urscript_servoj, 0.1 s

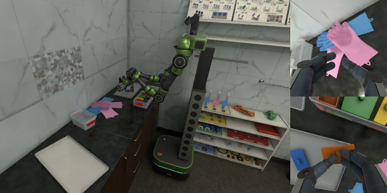R joints -27 28 81 -40 -108 -98, 599 -34 106, 0 3 -100, -36 93 3, 5, tips 0 -11 145, 12 11 146, -12 11 147. L joints 0 15 113 19 -109 64, 628 225 195, 61 28 -74, -26 -81 -52, 12, tips 0 15 145, 12 -14 147, -12 -14 146. Torso joints 687. Base. Camera -10 1477 866, 25 -85 -46, -95 -31 6
servoj([-0.4630, 0.4966, 1.4066, -0.7045, -1.8772, -1.7051]) # right
rq_move(245) # right
set_thumb([0.000, -0.011, 0.145]) # right
set_index([0.012, 0.011, 0.146]) # right
set_middle([-0.012, 0.011, 0.147]) # right
servoj([-0.0028, 0.2649, 1.9761, 0.3316, -1.8997, 1.1184]) # left
rq_move(231) # left
set_thumb([0.000, 0.015, 0.145]) # left
set_index([0.012, -0.014, 0.147]) # left
set_middle([-0.012, -0.014, 0.146]) # left
set_torso([0.687])
set_base([0.000, 0.000, 0.0000])

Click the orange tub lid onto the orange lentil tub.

servoj([-0.4646, 0.3176, 1.7169, -0.6477, -1.7615, -2.0622]) # right
rq_move(255) # right
set_thumb([0.000, -0.001, 0.141]) # right
set_index([0.012, 0.002, 0.143]) # right
set_middle([-0.012, 0.003, 0.144]) # right
servoj([-0.0029, 0.2654, 1.9750, 0.3314, -1.8991, 1.1184]) # left
set_thumb([0.000, 0.016, 0.145]) # left
set_base([0.000, 0.000, -0.0001])
